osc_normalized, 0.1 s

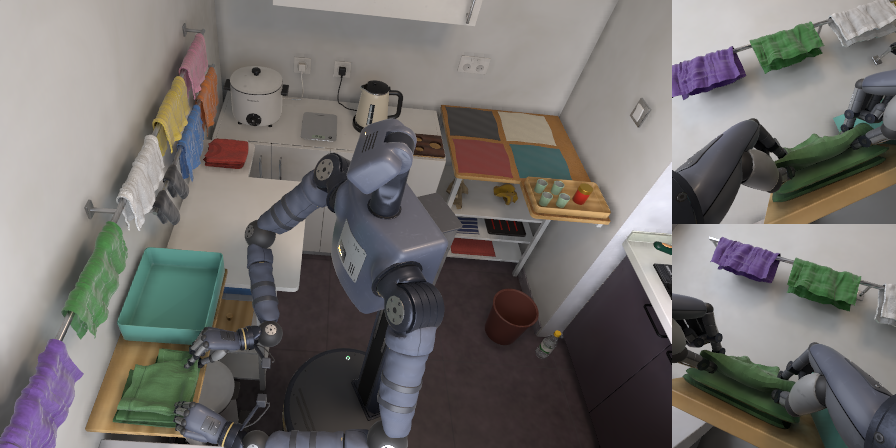R 553 8 141, 84 9 -54, 54 -22 81, 0, tips 17 35 125, 22 53 126, 6 46 62, -10 43 55, -22 42 50. L 599 117 141, 53 -66 -53, -54 22 -81, 0, tips 14 -34 125, 17 -52 126, 6 -45 63, -10 -43 56, -22 -42 51. Base. Camera 527 678 1370, -32 -61 -73, -92 37 9

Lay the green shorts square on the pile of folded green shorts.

[0.005, 0.010, -0.002, 0.000, 0.000, 0.013, 1.00, 0.004, 0.007, 0.000, 0.000, 0.000, 0.000, 0.000, 0.000, 0.000, 0.000, 0.000, 0.000, 0.000, 0.000, 0.000, -0.005, 0.005, -0.003, 0.012, -0.007, 0.013, 1.00, 0.000, 0.000, 0.000, 0.000, 0.000, 0.000, 0.000, 0.000, 0.000, 0.000, 0.000, 0.000, 0.000, 0.000, 0.000, 0.000, 0.000, 0.000]
